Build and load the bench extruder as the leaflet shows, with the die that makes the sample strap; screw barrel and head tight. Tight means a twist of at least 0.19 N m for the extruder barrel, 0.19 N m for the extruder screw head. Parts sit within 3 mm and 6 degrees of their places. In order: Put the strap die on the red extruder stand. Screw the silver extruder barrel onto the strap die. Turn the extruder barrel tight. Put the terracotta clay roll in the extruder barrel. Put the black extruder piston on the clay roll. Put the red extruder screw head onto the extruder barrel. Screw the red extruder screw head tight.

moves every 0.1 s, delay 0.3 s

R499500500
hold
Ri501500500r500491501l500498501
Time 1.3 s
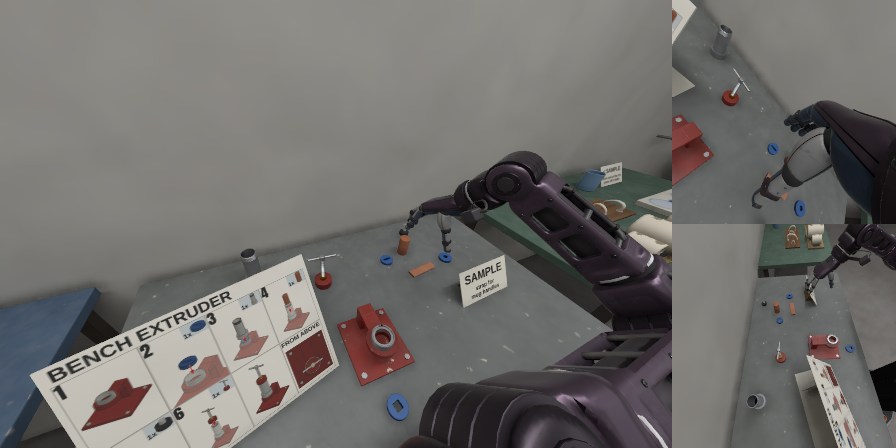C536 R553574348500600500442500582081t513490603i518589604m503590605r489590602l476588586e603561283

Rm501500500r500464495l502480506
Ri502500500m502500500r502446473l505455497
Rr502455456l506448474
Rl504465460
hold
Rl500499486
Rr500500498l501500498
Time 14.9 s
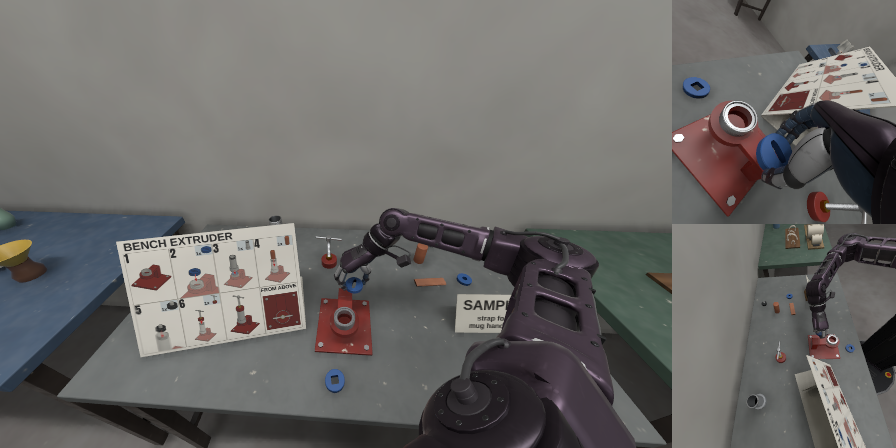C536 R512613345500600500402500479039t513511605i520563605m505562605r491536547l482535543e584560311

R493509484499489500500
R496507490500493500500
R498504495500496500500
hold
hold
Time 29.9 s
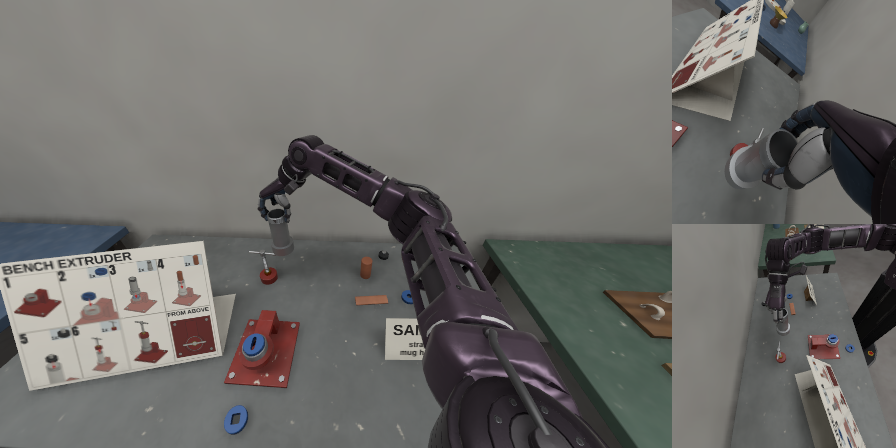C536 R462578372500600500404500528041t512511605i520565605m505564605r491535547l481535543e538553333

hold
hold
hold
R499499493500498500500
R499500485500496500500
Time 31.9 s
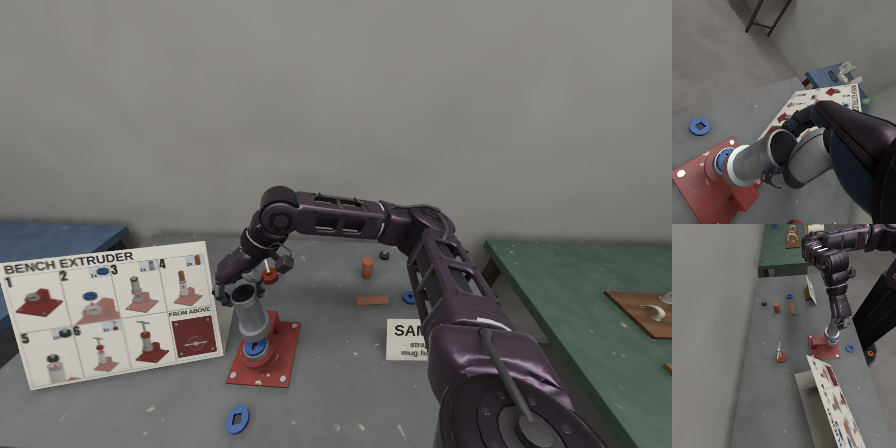C536 R456588316500600501404500471041t514511605i519565605m505564606r491536547l481535543e542559332

hold
hold
R498504500
R498509501
R498511501
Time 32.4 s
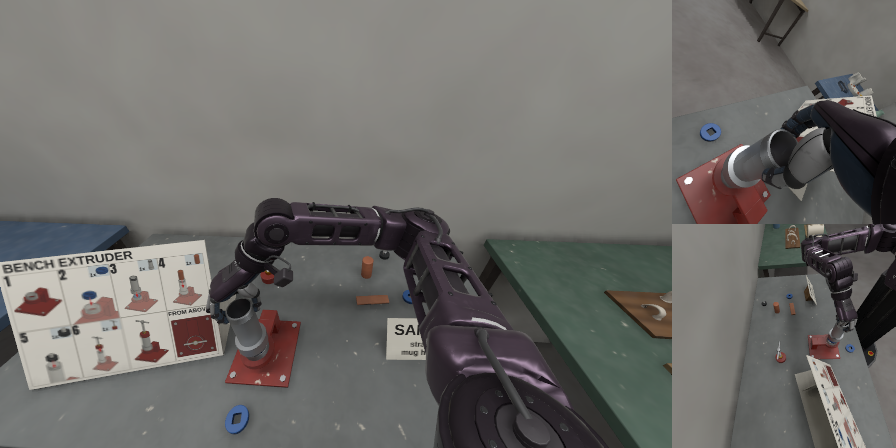C536 R456591312500600500407500464041t513511605i519565605m505564606r491536547l481535543e540561332

R499510500
R499508498
R499507498
R499505498
R499503498
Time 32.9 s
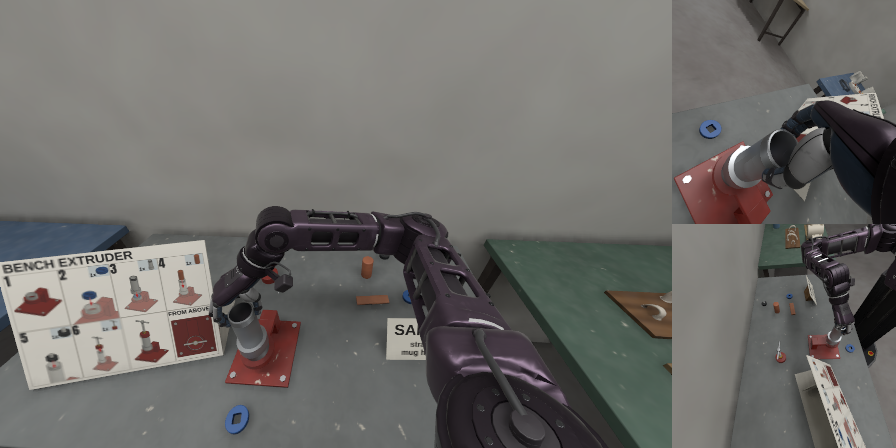C536 R455596313500600500407500464041t513511605i519565605m505564606r491536547l481535543e540564332

hold
R499501499
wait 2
R499501499500508500500
R499501499500521500500
R499500498500534499500
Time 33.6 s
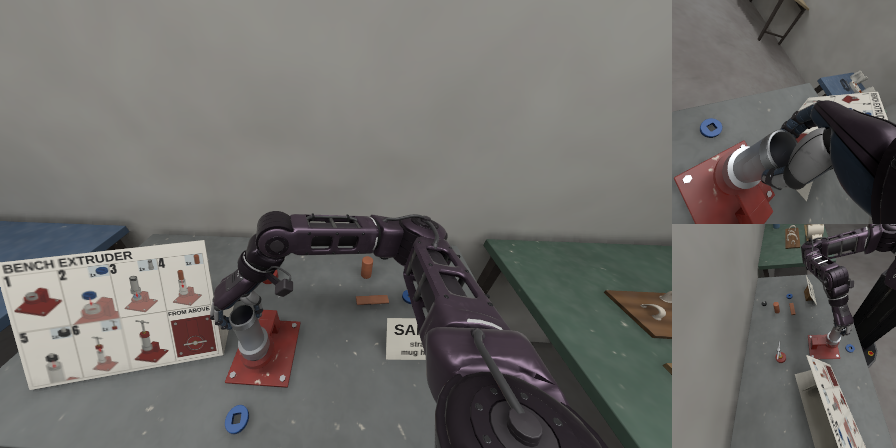C536 R455597313500600500407500464041t513510605i519564605m505563605r491536547l481535543e540565332

R499500498500544499500
R499500498500548500500
R498500498500550501500
R498500497500547501500
R498500497500541500500t506523495i499490498
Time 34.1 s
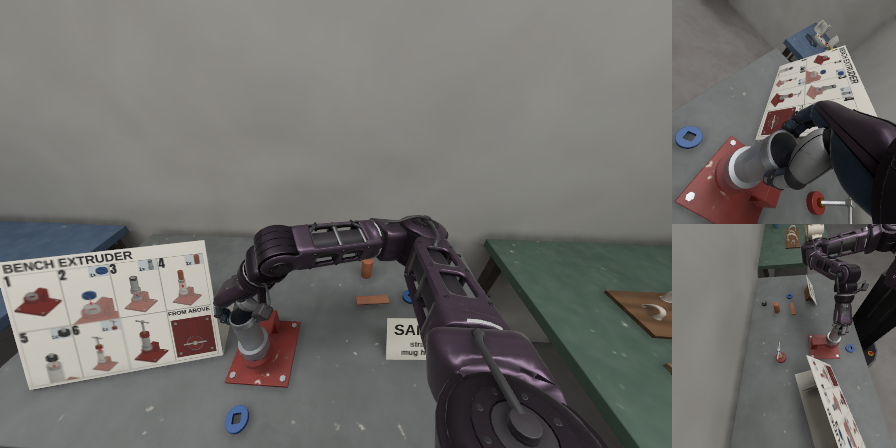C536 R455597313501600500401501515041t510510605i519564605m505563606r491536547l481535543e540565332

R499500499501530499500
R499500499501516499500t509524496
R499500499500505500500
hold
R499500498
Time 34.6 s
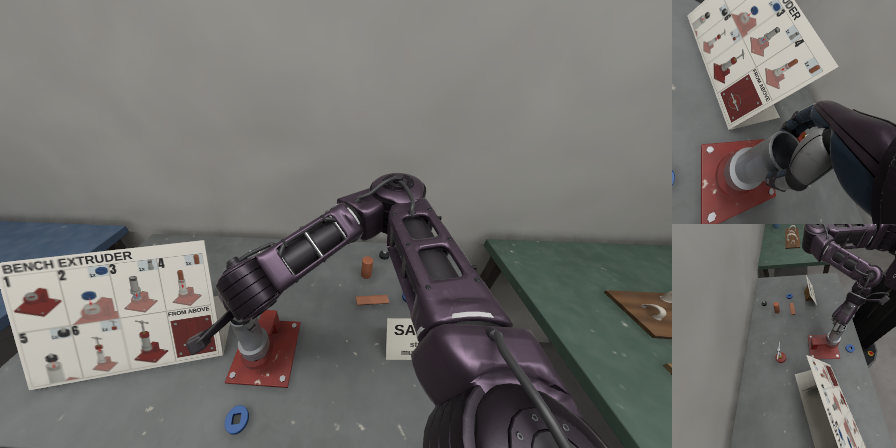C536 R455597313500600500433500574041t508510604i519563605m505564606r491536547l481535543e527544333

R499499499
Rt507524496
hold
hold
R498500498500499500500t505520497i499491499m500492498
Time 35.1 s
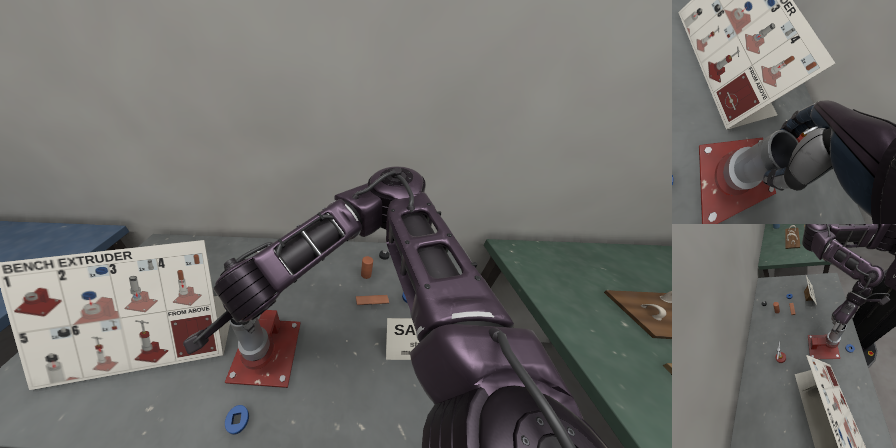C536 R455597313500600500434500575041t511510604i519564605m505564606r491536547l481535543e526541333

R497501497t502509499i500496499m500496499e498494499
R497500499500499500500t500499500i500501500m500501500e500490499
R495499501500499500500t500497500i500503500m500503500e499488498
R485499501500497500500t500496500i500505500m500505500e490490497
R474499502500494500500t502494500i500509500m500511500r500499503l500499502e483494497
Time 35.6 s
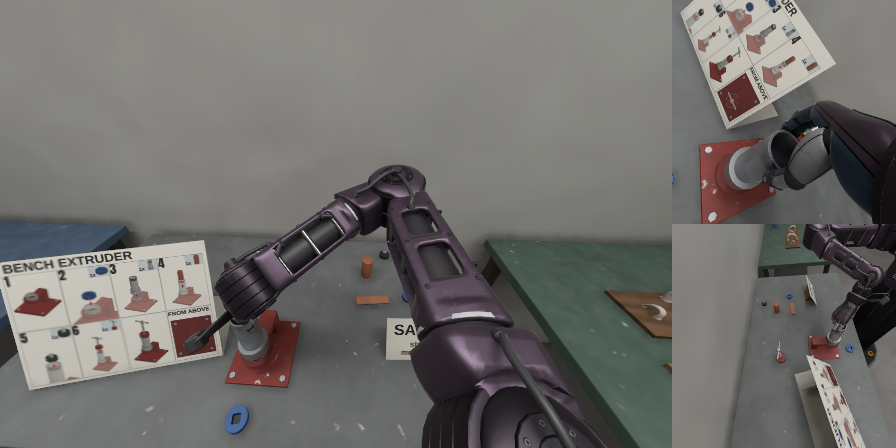C536 R455597313500600500434500575042t511509604i518564605m505564606r491536547l481535543e526541333

R470499508500492500500i501508500m500509500e486498498
R474500515501491500500t503504500r500498506l501498505e493500499
R487500522501490501500t498507500l500499502
R501500526500490501500t495508500r500500503
R517501520500490500500r500500502l500500501
